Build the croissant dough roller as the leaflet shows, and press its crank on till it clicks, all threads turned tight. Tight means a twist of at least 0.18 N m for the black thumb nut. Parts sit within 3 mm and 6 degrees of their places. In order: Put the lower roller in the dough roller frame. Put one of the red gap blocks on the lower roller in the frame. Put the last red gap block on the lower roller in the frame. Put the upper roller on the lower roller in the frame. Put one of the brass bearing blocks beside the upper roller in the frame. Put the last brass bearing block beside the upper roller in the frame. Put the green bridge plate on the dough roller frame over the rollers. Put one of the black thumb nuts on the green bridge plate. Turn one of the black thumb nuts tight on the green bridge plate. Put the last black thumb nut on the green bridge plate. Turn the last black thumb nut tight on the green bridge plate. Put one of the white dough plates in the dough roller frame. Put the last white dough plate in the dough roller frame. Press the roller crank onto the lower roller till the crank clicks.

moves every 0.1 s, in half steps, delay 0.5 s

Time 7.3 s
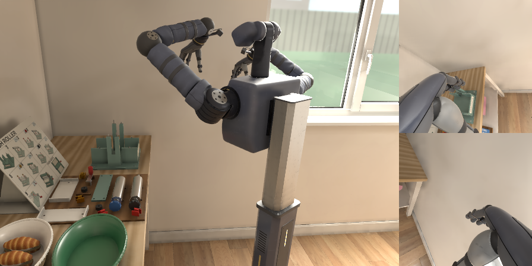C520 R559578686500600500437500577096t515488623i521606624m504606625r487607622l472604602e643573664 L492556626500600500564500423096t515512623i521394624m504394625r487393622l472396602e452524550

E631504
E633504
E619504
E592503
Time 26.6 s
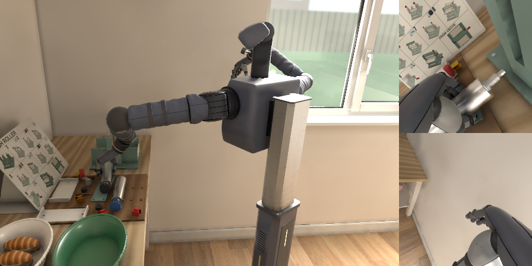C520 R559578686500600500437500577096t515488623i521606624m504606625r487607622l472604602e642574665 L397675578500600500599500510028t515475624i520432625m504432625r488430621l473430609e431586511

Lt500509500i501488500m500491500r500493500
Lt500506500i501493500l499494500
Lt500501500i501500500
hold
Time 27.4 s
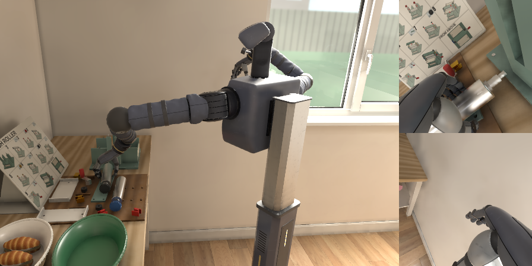C520 R559578686500600500437500577096t515488623i521606624m504606625r487607622l472604602e642574665 L397674578500600500599500510053t515488624i521418625m504420625r487419621l472417609e431586511

L500498500
L500496500
L498494500
L498494500
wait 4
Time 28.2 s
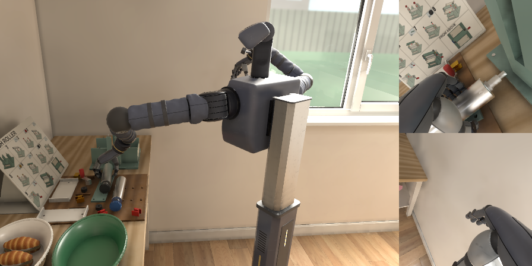C520 R559578686500600500437500577096t515488623i521606624m504606625r487607622l472604602e642574665 L397674578500600500599500510053t515487624i521419625m504420625r487419621l472417609e431586511

hold
L500502500
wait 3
L504500483500496500500
L506500469500492500500
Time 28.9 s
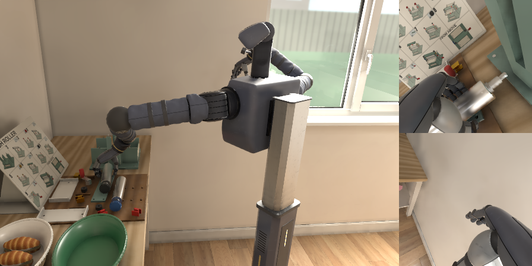C520 R559578686500600500437500577096t515488623i521606624m504606625r487607622l472604602e642574665 L396673578500600500599500510053t515487624i521419625m504420625r487419621l472417609e431585511

L507498463500490500500
L506498467500490500500e502490484
L504500481
L501500496500498500500
hold
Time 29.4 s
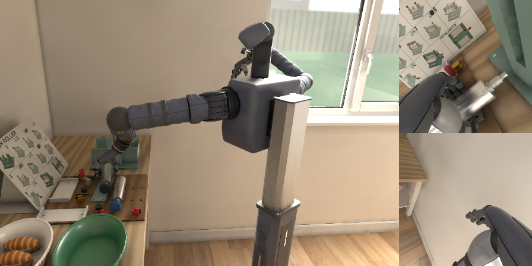C520 R559578686500600500437500577096t515488623i521606624m504606625r487607622l472604602e642574664 L397674576500600500599500512053t515487624i521419625m504420625r487419621l472417609e432585508

Lt500495500i500504500m500504500r500504500l500504500
Li500505500m500505500r500505500
Lt500495500i500505500m500505500r500505500l500505500
Lt500496500i500505500m500505500r500505500l500505500
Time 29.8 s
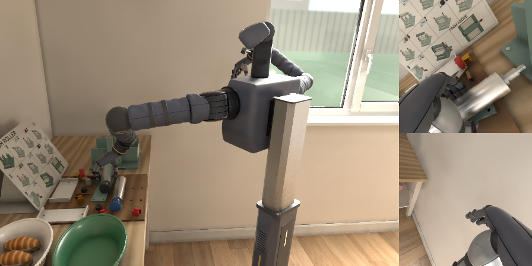C520 R559578686500600500437500577096t515488623i521606624m504606625r487607622l472604602e642574664 L398674571500600500598500518053t515487624i521419625m504420625r487419621l472417609e432584506

Lt500496500i500505500m500505500r500504500l500505500
Lt500496500i500505500m500505500r500504500l500505500
Lt501500500i500501500m500501500r500499500l500505500
Lt502482496i500509498m500504498r500502500l500504500
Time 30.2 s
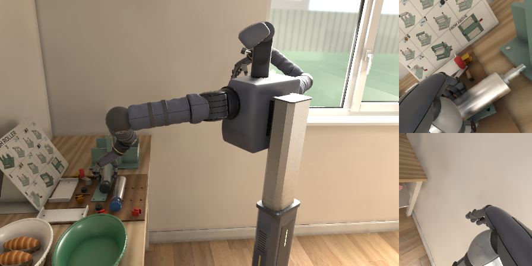C520 R559578686500600500437500577096t515488623i521606624m504606625r487607622l472604602e642574664 L398674571500600500598500518045t515483624i521423625m504424625r488423621l472421609e432584506

Lt503465488i499518495m501509497r500504499
Lt505454479i499525491m501513495r500506499l500503500
Lt504456481i499525492r501506499
Lt504456480i499527491m500515495l501504500
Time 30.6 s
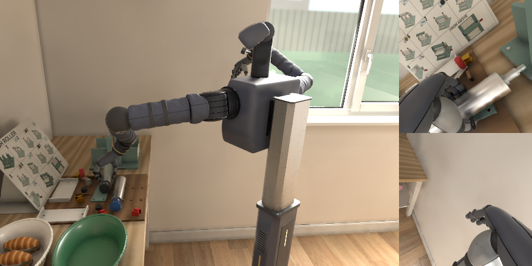C520 R559578686500600500437500577096t515488623i521606624m504606625r487607622l472604602e642574664 L398674571500600500598500518038t515481624i521428626m504428626r487427621l472427609e432584506

Lr501506499
Lt503456480r500506499
Ll501503499
hold
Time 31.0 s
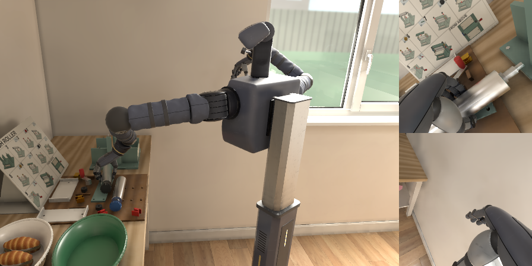C520 R559578686500600500437500577096t515488623i521606624m504606625r487607622l472604602e642574664 L398674571500600500598500518033t516477624i521428625m504428625r487427621l472429609e432584506

hold
hold
hold
L500494500t501456480r501506499
